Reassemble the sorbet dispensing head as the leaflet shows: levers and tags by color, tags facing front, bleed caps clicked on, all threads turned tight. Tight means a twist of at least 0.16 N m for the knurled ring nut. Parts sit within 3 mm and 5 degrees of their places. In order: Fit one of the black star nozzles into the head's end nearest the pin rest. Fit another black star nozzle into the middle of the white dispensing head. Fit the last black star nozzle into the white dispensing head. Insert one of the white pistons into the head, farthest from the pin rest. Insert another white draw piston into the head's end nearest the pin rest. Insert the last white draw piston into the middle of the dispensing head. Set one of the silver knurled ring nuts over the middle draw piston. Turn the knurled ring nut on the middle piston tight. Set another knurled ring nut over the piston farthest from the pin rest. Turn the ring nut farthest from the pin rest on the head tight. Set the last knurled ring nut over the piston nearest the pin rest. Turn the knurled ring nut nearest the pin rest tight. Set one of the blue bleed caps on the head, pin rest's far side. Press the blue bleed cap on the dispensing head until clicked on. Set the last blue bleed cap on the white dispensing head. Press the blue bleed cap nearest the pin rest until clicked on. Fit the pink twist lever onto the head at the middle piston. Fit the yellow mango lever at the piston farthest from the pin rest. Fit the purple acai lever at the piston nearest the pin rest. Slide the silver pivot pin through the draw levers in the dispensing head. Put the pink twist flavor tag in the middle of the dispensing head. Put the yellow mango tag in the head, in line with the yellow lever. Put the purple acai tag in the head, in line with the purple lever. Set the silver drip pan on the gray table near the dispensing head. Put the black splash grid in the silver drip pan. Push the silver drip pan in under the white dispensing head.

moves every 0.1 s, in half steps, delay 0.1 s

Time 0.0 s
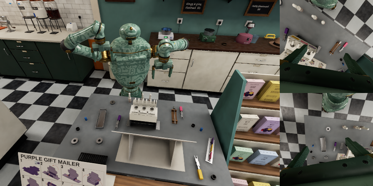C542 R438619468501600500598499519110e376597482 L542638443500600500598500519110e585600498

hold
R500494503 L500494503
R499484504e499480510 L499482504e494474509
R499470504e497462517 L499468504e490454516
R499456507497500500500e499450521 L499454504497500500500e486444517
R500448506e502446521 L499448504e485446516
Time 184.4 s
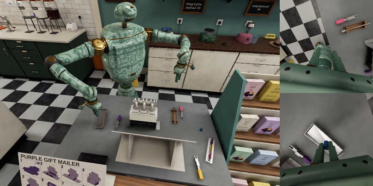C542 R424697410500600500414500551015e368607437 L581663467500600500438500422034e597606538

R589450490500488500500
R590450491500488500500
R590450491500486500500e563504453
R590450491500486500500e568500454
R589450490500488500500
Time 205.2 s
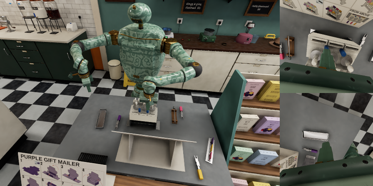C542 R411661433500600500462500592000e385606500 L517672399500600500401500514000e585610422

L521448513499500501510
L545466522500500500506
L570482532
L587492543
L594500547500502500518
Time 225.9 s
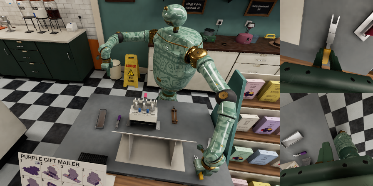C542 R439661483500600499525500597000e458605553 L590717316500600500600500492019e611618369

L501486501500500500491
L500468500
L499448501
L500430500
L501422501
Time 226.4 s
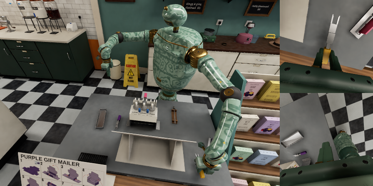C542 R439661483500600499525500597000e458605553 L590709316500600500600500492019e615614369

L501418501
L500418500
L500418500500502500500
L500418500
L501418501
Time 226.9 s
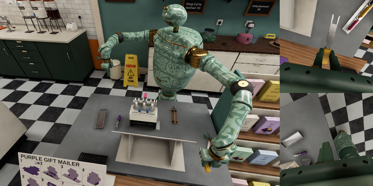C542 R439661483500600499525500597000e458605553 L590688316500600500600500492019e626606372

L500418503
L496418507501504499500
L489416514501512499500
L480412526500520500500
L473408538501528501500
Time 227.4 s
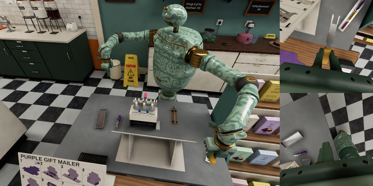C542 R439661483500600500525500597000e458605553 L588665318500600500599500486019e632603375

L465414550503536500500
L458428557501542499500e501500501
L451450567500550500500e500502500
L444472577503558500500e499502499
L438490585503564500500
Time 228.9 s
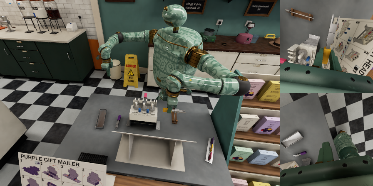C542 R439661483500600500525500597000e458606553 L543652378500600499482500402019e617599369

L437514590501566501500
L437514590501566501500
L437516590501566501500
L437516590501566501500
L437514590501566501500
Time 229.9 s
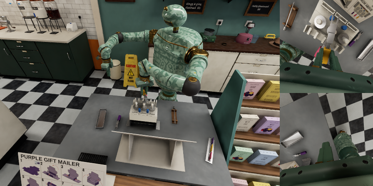C542 R439661483500600500525500597000e458606553 L509660425500600499401500485019e564604374

L457522561501544501500
L473524538501528501500
L489522517500514500500
L499516504
hold
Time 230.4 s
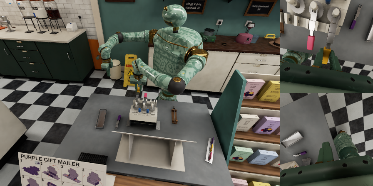C542 R439661483500600499525500597000e458606553 L500665436500600500401500515019e550610383

hold
hold
L496500513501492501500
L492502528501484501500
L486504545503474500500
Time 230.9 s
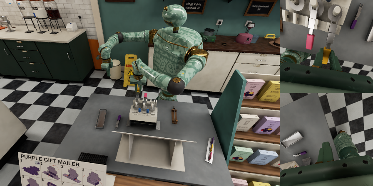C542 R439661483500600499525500597000e458606553 L500666438500600500401500511019e549611383

L485506555503466500500
L486512548503470500500
L489516534503478500500
L494518517503486500500
L497516503
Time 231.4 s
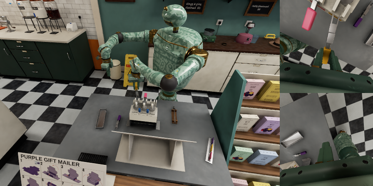C542 R439661483500600499525500597000e458606553 L496670449500600502401500487019e541611390

L499510493
L499502487
L496498490
L493498496500502500500
L506498500499516501500
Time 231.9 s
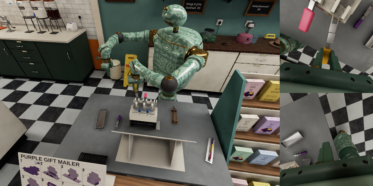C542 R439661483500600499525501597000e458606553 L495671447500600503401500485019e542612390

L521498498499532501500
L531498491500540500500
L531498488500540500500
L520498491500526500500
hold
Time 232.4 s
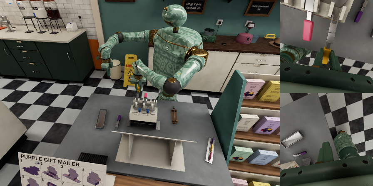C542 R439661483500600499525501597000e458606553 L501671445500600503401500513019e545614387

hold
hold
L500500492
L498498482
L498498470
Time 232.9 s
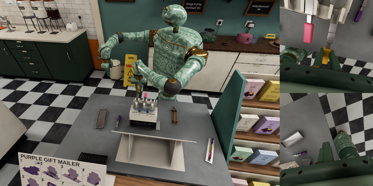C542 R439661483500600499525501597000e458606553 L501671444500600502401500515019e546614387

L497500463
L498506467
L498508476
L498506484
L499502487
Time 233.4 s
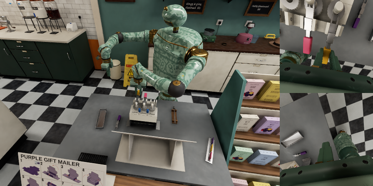C542 R439661483500600499525501597000e458606553 L500673436500600502401500515019e550615383

L497500486
L497498483
L500498486
L500498492
L500500497
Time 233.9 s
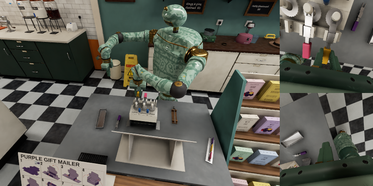C542 R439661483500600499525500597000e458606553 L500673432500600503401500515019e552615382

hold
hold
L501498499
hold
L500498497
L500498497
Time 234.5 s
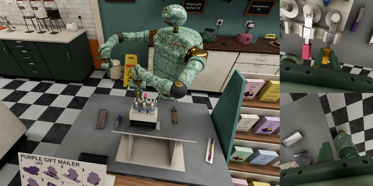C542 R439661483500600499525500597000e458606553 L500673432500600502401500515019e553615382

hold
L501500499500500500514
hold
hold
hold
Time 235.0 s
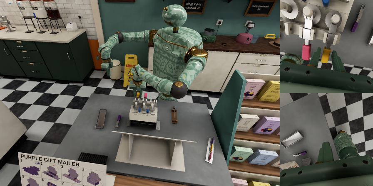C542 R439661483500600499525501597000e458606553 L500673431500600502401500515033e553615381

L501496501
L501488501
L503478500
L507466496
L517458491e511478489
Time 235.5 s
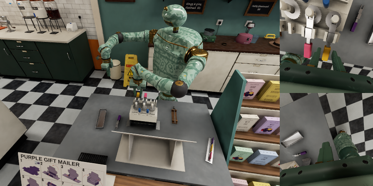C542 R439661483500600499525501597000e458606553 L500670431500600502401500515033e553614381

L538464481497500500500
L556476471
L556486471497500500500
L544494479
L524498490
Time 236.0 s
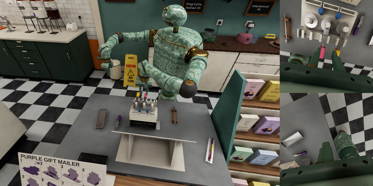C542 R439661483500600499525501597000e458606553 L511663425500600501401500515033e562609375

hold
hold
hold
hold
B498497501
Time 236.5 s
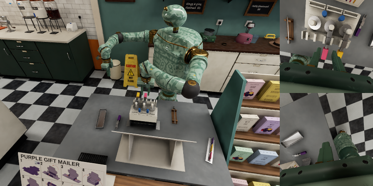C542 R439661483500600499525500597000e458606553 L513663425500600500401500515033e564608374

B494493503
B489487505
B485482507
B481477509
B477473511
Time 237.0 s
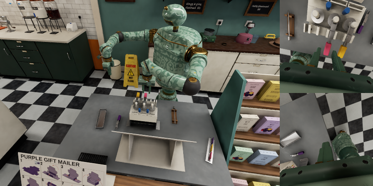C542 R440661489500600500523500597000e458606557 L515663431500600501401500513033e567608380

B474469512
B472465514
B470463515
B469461515
B468460515
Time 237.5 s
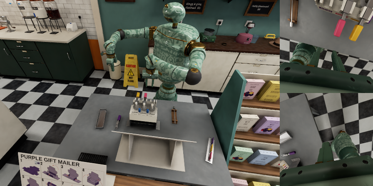C542 R445661505500600499518500598000e459606574 L522663452500600501400500508033e576608402

B467460516
B468461516
B469462515
B470464514
B473467513
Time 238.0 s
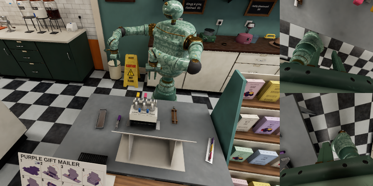C542 R448661524500600499513501599000e459606594 L529663475500600500400500502033e586608429

B476470512
B479474510
B482479508
B486484506
B491489505
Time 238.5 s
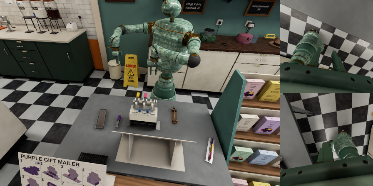C542 R450661538500600499509501600000e458606608 L533663492500600500400500499033e592608448

B495494503
B499498503
B503500509
B506500519
B509500530
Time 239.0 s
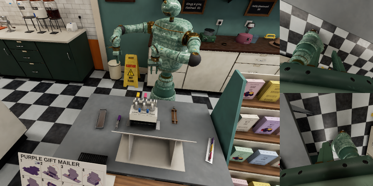C542 R451661537500600499506501600000e457606609 L535663493500600500400500496033e594608452

B512500540
B514500548
B516500556
B518500562
B520500569
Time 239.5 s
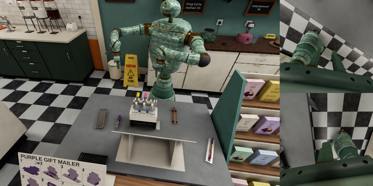C542 R455661510500600499489501599000e449606585 L545663481500600500402500479033e609608451

B522500574
B523500578
B523500580
B524500581
L501498501 B524500581
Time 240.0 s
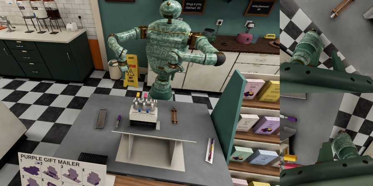C542 R472661468501600500462500592000e446606540 L567663465500600501412500452033e636608455

B524501581
B523501578
B521500574
B520500569
B518500563
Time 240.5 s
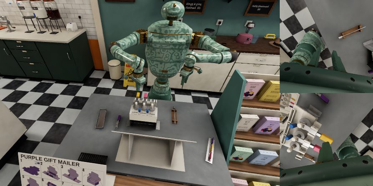C542 R502661432500600500437500577000e455606492 L593663457500600501430500429033e662608467

B516500556
B514500549
B512500539
B509500530
B506500521
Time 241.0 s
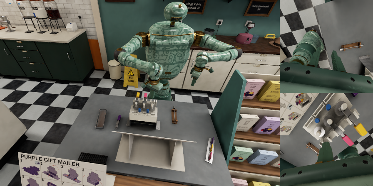C542 R525661414500600500424500564000e470606463 L610663455500600500444500417033e677608479

B503499511
hold
hold
hold
hold
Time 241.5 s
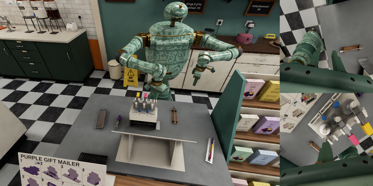C542 R528661412501600500422501562000e473606458 L612663456500600500446500416033e680608482

R497500500
R482500502500496500500
R459500502500490500510
R432500500500484500508
R409502501500478500520
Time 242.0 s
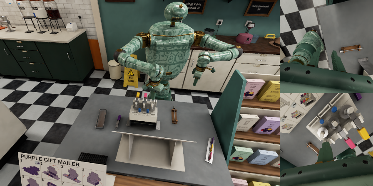C542 R522661412501600500419500558008e470605459 L612663455500600500446500416033e680608482

R398504501500476500500
R395504501500476500521
R394502499500476500500
R394504499499474501510
R397510502499476501500
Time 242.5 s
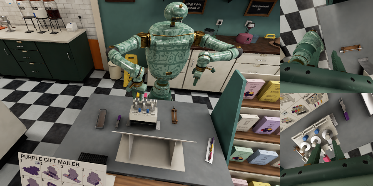C542 R495662412501600500408501539046e455604470 L612663455500600500446500416033e680608482

R402520502500476500500
R415542501501480501500
R428562499501484501500
R442580499499486501500
R449590500497488500503
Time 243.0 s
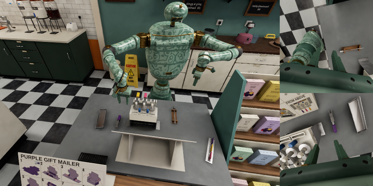C542 R472673412500600501402500521046e448606478 L612663455500600500446500416033e680608482

R459594502500490500500
R469592500500492500500
R480582500
R487568501497498500500
R496550501
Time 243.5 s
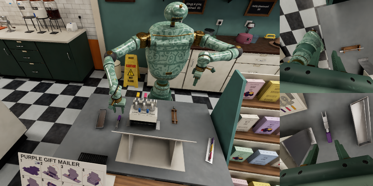C542 R463697412500600501401500513049e449616478 L612663455500600500446500416033e680608482

R499532501
R500514500
R500504500
hold
hold
R494524503
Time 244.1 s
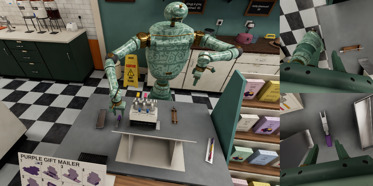C542 R462703412500600500401500513049e451620477 L612663455500600500446500416033e680608482

R489548506501502501500
R492552506
R497542503
R499538501
R501534501
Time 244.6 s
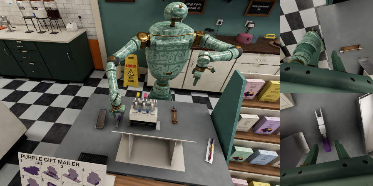C542 R461713413500600501401499514049e453625476 L612663455500600500446500416033e680608482

R500520500
R500506500
hold
hold
R499496501
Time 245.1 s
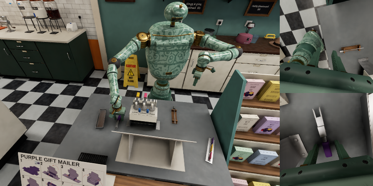C542 R461718413500600500401499514049e456628475 L612663455500600500446500416033e680608482

R499492501499498499500
hold
hold
hold
R500498500500500500464
hold
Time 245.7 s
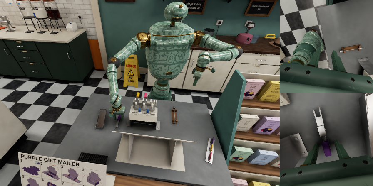C542 R460717413500600500401500513049e455627476 L612663455500600500446500416033e680608482

hold
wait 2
R501500501500500500491
R501494501
R501486501
R503464503
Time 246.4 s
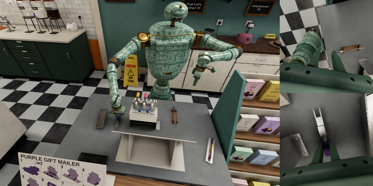C542 R461716413500600500401500513019e454627476 L612663455500600500446500416033e680608482

R510438504
R517416506
R521404507
R528400508
R537402511
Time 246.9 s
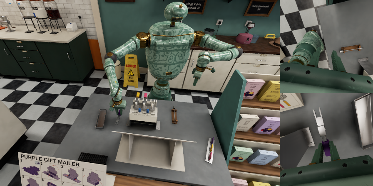C542 R464699414500600499401500513019e448618479 L612663455500600500446500416033e680608482

R543402514
R545404514
R548406514
R552412515e503462491
R564426518
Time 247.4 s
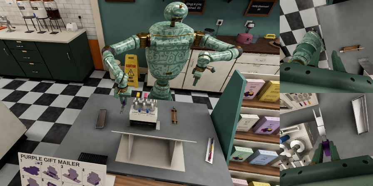C542 R475674417500600499401500513019e445608482 L612663455500600500446500416033e680608482

R578446524501500501500
R591468528
R598486529
R601494529501502499500
R601498529
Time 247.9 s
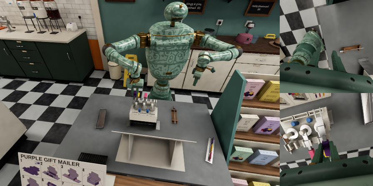C542 R496662423499600499401500513019e449603477 L612663455500600500446500416033e680608482

R601500529
R599500530
R588504528
R567512521
R543518514
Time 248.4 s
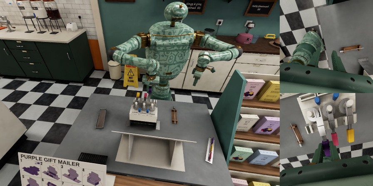C542 R522662431500600500401500514019e460605466 L612663455500600500446500416033e680608482

R518518507
R506512503
hold
R500500500
hold
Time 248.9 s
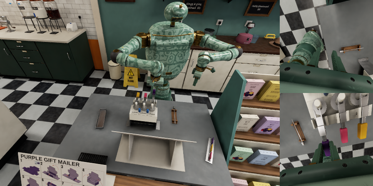C542 R528666432500600500401500514019e464608463 L612663455500600500446500416033e680608482

hold
R506500511500508500500
R513500524500516500500
R520500539501526499500
R527504549504534499500
R524512544504532499500
